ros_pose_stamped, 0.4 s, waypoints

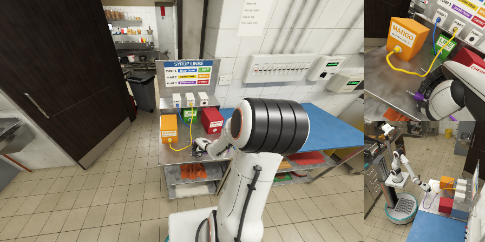R 532 -29 47, 8 15 -98, 100 -1 8, 14, tips 22 50 175, 34 87 178, 9 83 177, -14 61 80, -31 59 72. Base. Camera 25 145 795, 76 -10 -64, -14 -99 0
pose: {position: {x: 0.5316, y: -0.0290, z: 0.0469}, orientation: {x: -0.707, y: -0.702, z: -0.083, w: 0.026}}
gripper: {position: 0.0138}
thumb: {thumb_x: 0.0219, thumb_y: 0.0499, thumb_z: 0.1753}
index: {index_x: 0.0335, index_y: 0.0865, index_z: 0.1778}
middle: {middle_x: 0.0093, middle_y: 0.0835, middle_z: 0.1765}
ring: {ring_x: -0.0141, ring_y: 0.0611, ring_z: 0.0797}
little: {little_x: -0.0311, little_y: 0.0593, little_z: 0.0725}
base: {forward: 0.0000, left: 0.0000, turn_left: 0.000}

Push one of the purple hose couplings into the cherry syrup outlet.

pose: {position: {x: 0.5324, y: -0.0283, z: 0.0347}, orientation: {x: -0.707, y: -0.704, z: -0.058, w: 0.028}}
gripper: {position: 0.0001}
thumb: {thumb_x: 0.0226, thumb_y: 0.0602, thumb_z: 0.1720}
index: {index_x: 0.0324, index_y: 0.0794, index_z: 0.1757}
middle: {middle_x: 0.0090, middle_y: 0.0790, middle_z: 0.1746}
ring: {ring_x: -0.0142, ring_y: 0.0615, ring_z: 0.0794}
little: {little_x: -0.0306, little_y: 0.0593, little_z: 0.0725}
base: {forward: 0.0000, left: 0.0001, turn_left: 0.000}
